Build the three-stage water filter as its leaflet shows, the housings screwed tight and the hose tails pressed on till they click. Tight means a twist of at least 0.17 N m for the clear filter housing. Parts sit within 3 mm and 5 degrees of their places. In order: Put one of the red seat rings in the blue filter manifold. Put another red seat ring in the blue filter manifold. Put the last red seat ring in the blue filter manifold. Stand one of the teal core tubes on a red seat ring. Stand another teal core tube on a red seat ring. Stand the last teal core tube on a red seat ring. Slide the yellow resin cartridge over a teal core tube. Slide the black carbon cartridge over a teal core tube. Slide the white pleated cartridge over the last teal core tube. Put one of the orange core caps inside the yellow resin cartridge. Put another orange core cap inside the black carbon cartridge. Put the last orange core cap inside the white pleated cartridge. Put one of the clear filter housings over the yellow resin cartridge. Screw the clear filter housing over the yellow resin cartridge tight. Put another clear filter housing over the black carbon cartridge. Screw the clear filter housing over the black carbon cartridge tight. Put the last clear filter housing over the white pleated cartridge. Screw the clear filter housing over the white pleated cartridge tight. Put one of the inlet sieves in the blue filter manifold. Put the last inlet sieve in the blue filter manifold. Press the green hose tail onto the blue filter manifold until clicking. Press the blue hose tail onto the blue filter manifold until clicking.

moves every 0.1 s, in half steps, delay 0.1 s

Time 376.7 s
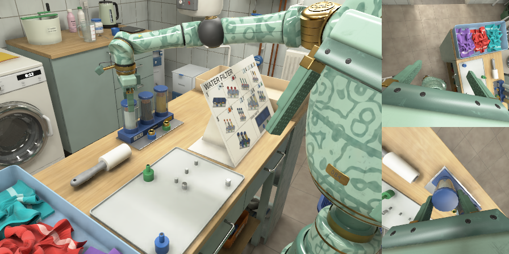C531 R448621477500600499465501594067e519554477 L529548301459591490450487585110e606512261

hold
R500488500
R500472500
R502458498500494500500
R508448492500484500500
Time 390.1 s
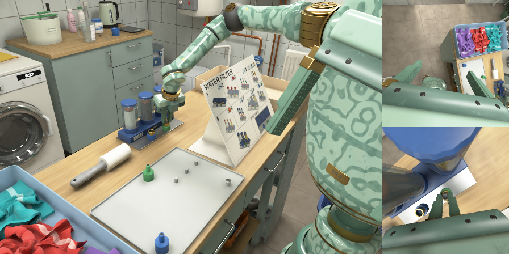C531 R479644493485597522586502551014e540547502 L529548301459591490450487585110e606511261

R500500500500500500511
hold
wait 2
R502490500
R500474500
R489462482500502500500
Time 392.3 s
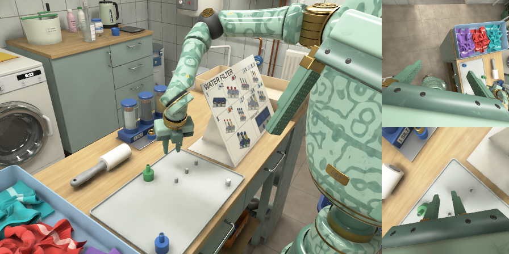C531 R496638429493596525596500527029e517549475 L529548301459591490450487585110e606512261

R604504445498508498500
R604502445498510500500
R600502448500510500500e482518451
R602502448500510500500
R586502454500508498500
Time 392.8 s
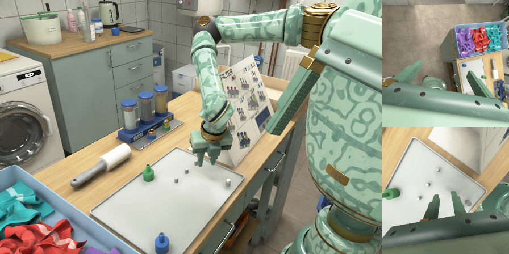C531 R520639417494596526598501519029e513554464 L529548301459591490450487585110e606511261

R561502467500506498500
R535502482
R514500493
hold
hold
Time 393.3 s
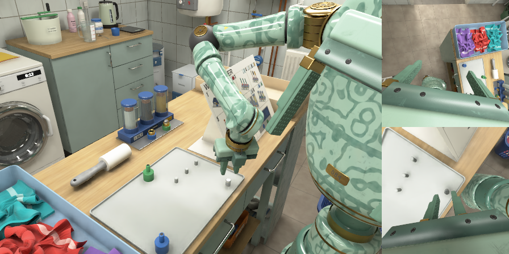C531 R531639411496597526599500516029e512557458 L529548301459591490450487585110e606512261

hold
hold
R502510502
R502524504
R502536504
R502542502
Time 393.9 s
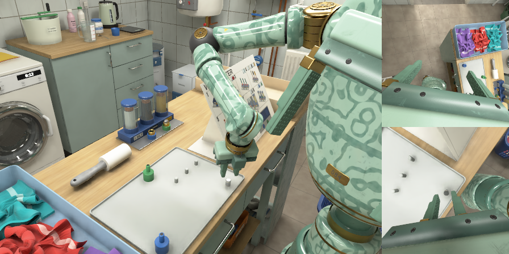C531 R532644411496597526599500516029e512560458 L529548301459591490450487585110e606512261

R502534502
R502522500
hold
hold
hold
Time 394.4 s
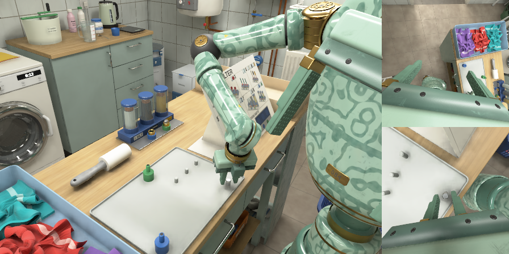C531 R532649411496597526599500516029e513563457 L529548301459591490450487585110e606512261

R500500502500500500481
hold
hold
hold
hold
R502500500500500500496
R502500500500500500505
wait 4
R500484500
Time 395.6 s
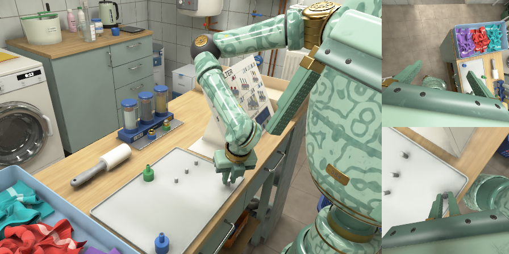C531 R532649411496597526599500516014e513563457 L529548301459591490450487585110e606512261

R494468504
R465462518500498500500
R435466533500494500500
R414476546500492500500
R406486550500490500500
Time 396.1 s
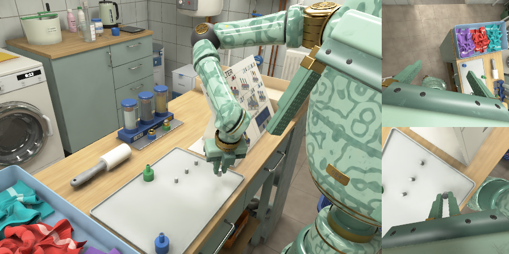C531 R520641417495597525598500520014e513554466 L529548301459591490450487585110e606512261

R402492552500490500500
R402492552500490502500
R402492552500490502500
R402492552502490500500
R402492552502490500500
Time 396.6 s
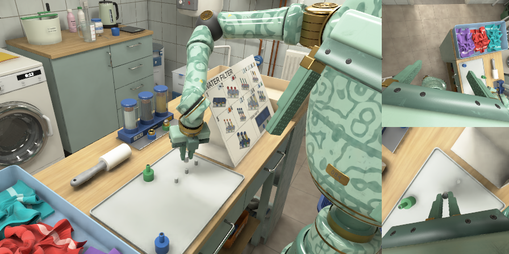C531 R495639431493597525596499528014e517549476 L529548301459591490450487585110e606512261

R402492552500490502500
R404490556500490502500
R407490562500490502500
R419490570500490502500
R429490581500488500500
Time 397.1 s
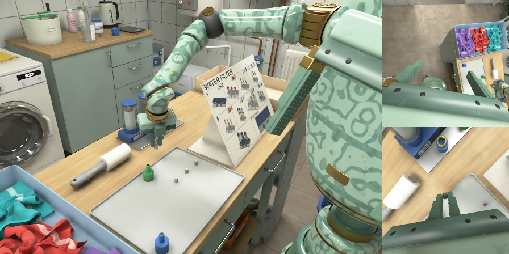C531 R470637446491597524593500537014e518547478 L529548301459591490450487585110e606512261

R448488592500486500500
R468488603500488500500
R490490605500488502500
R506492600500490500500
R513494575502492500500
